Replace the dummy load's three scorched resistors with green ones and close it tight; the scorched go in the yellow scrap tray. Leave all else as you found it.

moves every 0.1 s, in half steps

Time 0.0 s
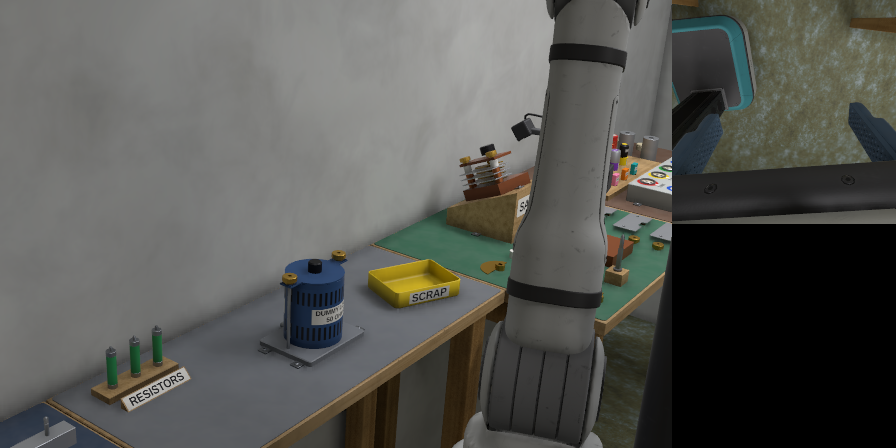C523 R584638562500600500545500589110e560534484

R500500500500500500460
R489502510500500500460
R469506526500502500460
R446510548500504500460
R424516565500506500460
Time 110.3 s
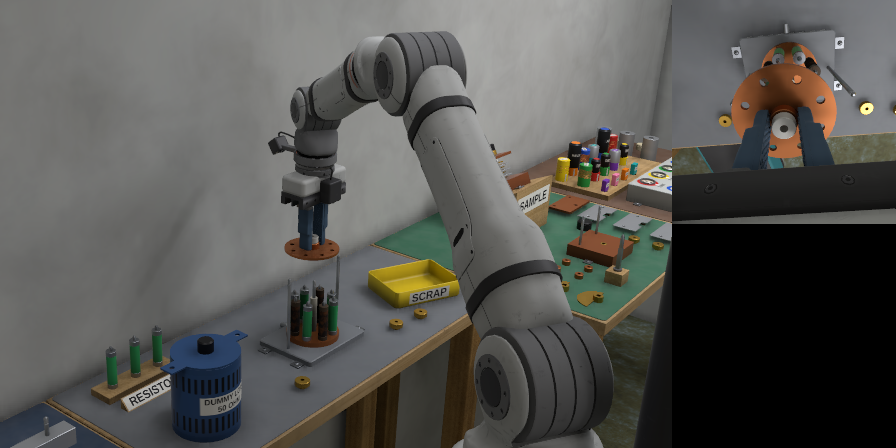C523 R492664613500600500563500578023e523570531

R441502437
R429514425
R427518419
R429518423
R441528435
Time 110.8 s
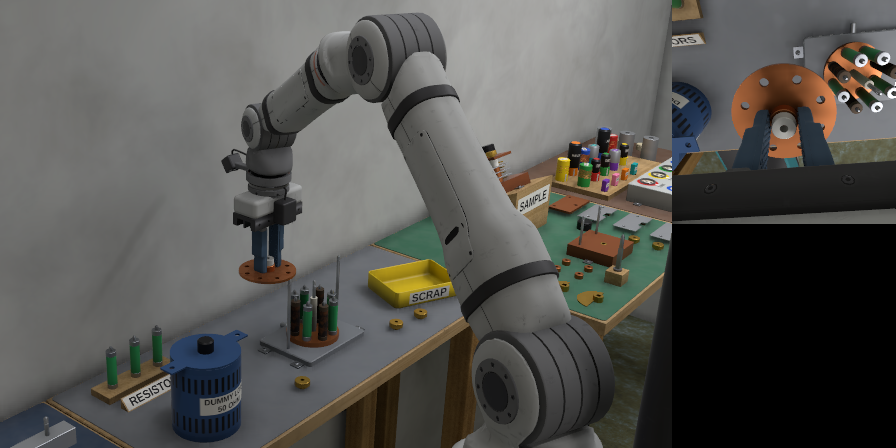C523 R475667595500600500563500578023e515564522

R455542450
R474570469
R486594486
R496608497
R500608498
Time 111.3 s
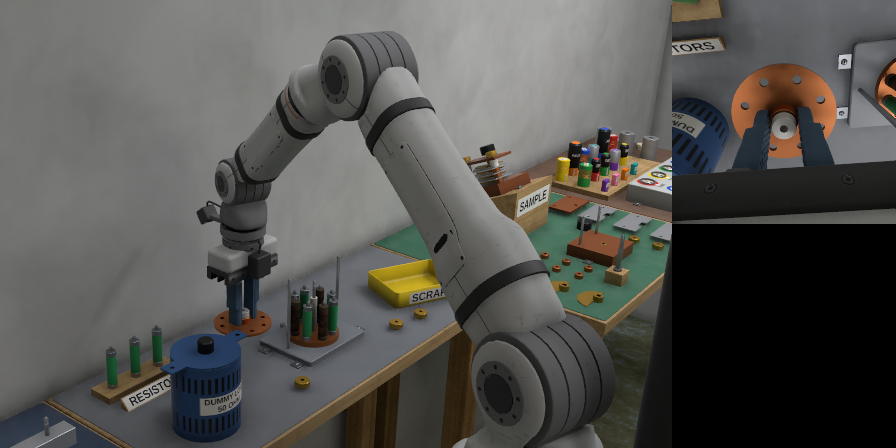C523 R466685585500600500563500578023e507572524

R500592498
R500572500
R500550500
R502534500500500500512
R502516500
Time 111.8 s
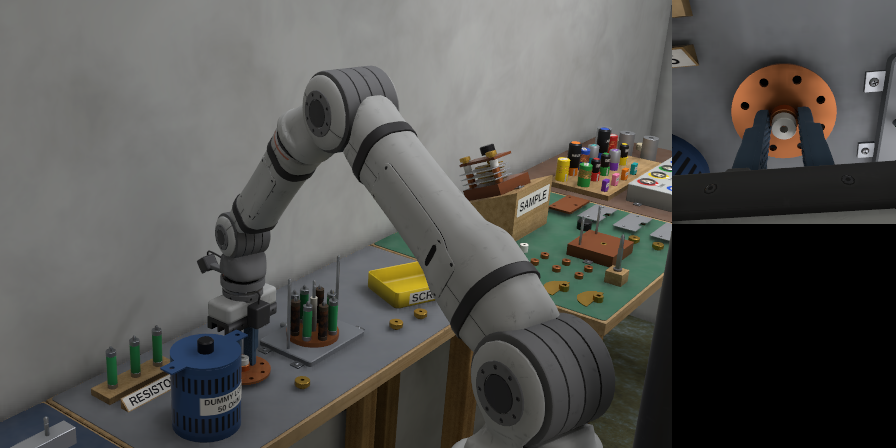C523 R466707585500600500563500578023e503583530

hold
hold
R500500500
hold
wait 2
R500474500500500500490
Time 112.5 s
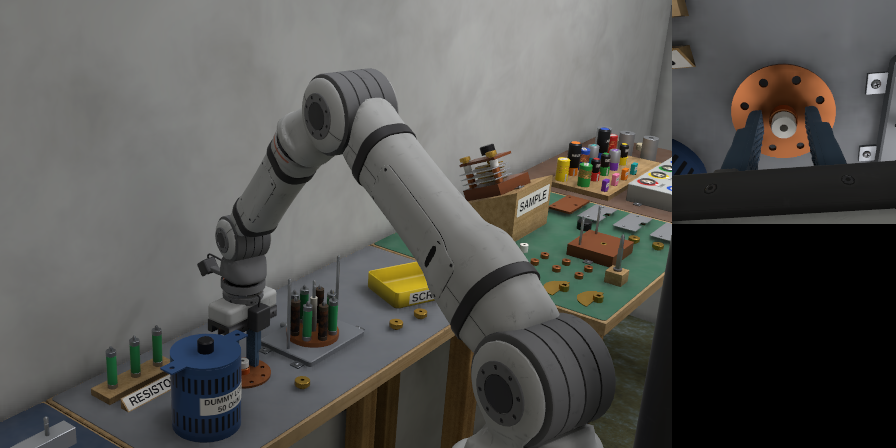C523 R466708585500600499563500578035e503583530

R500444500
R502410500502498500500
R506390503
R517382518500494500500
R531388536498490500500
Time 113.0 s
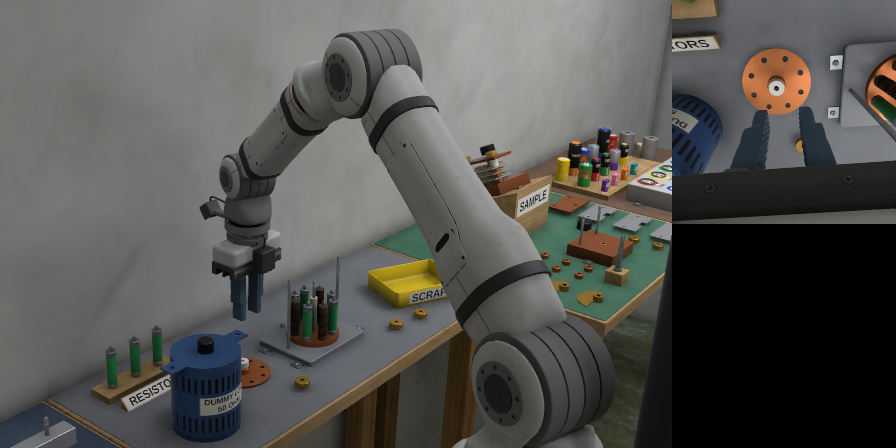C523 R467684587500600501561500579025e509570524

R548404560498484498500
R559422577500478498500
R566434584500474500500
R568438588500474500500
R568442586500476500500
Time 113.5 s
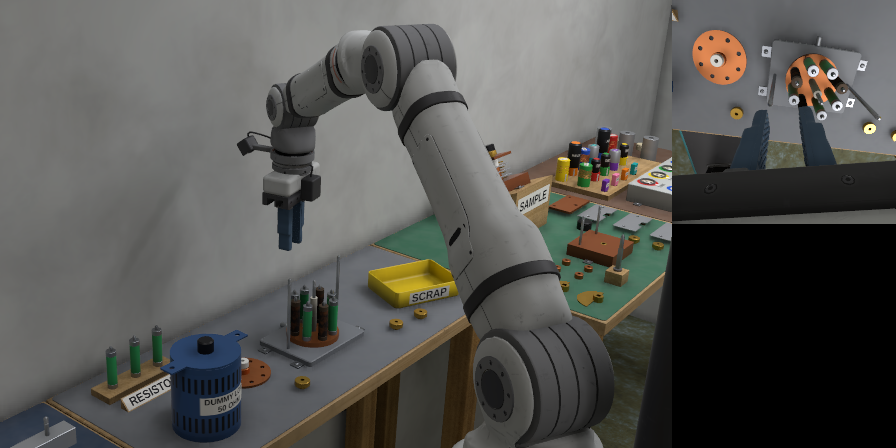C523 R485660610500600500541500591025e520568528

R563456580500476500500
R553498568502480500500
R539546549502486500500
R520588530500492498500
R508606513
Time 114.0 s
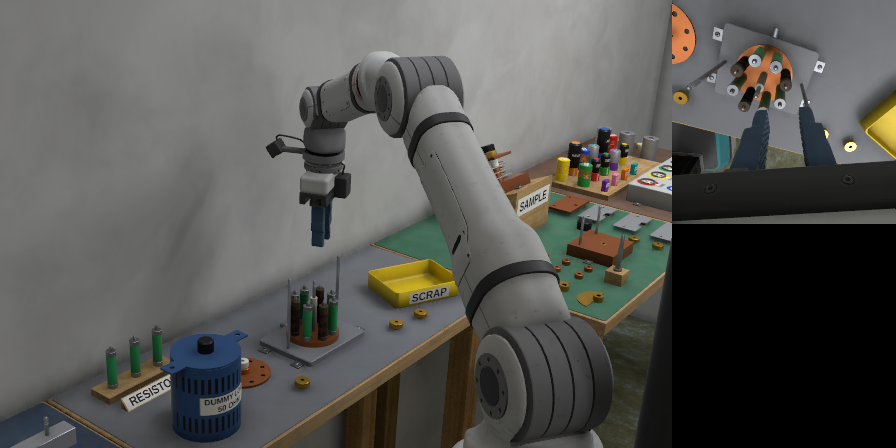C523 R496670623500600499528501596025e525580539

R502592502
R500562500
R500530498
hold
R500500500
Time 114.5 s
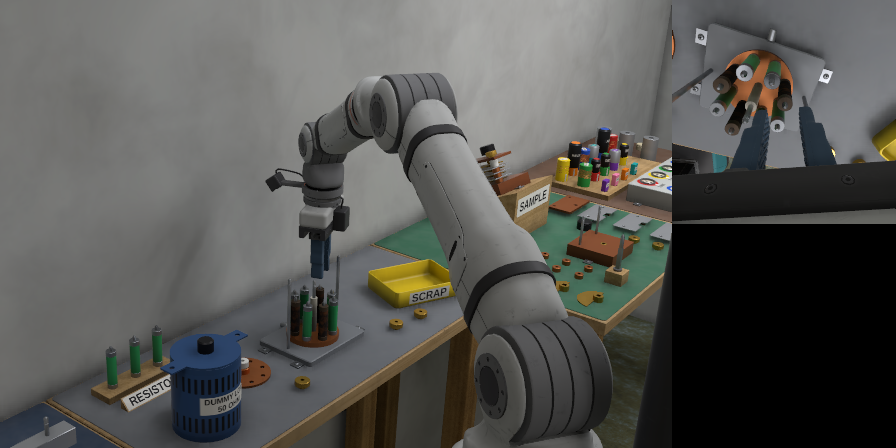C523 R496681623501600500528500596025e524586542

hold
R500502500
R500514500
R500528500
R500538500
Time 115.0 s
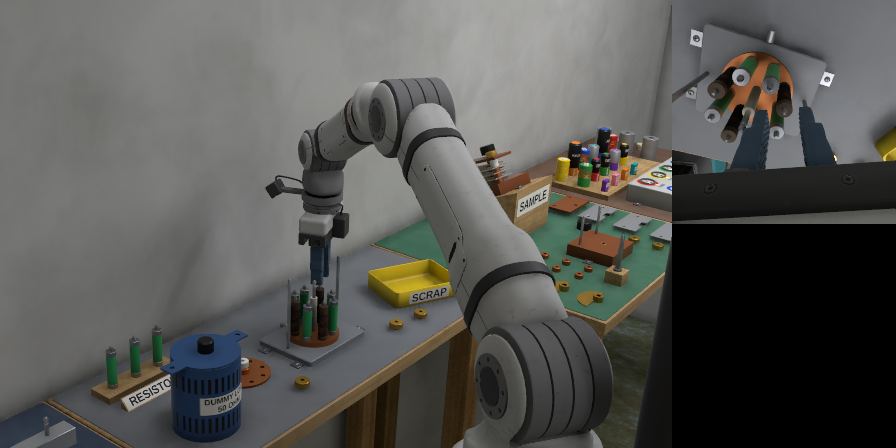C523 R496686623501600500528500596025e523588543

R500540500
R500534500
R500526500
R500512500
hold
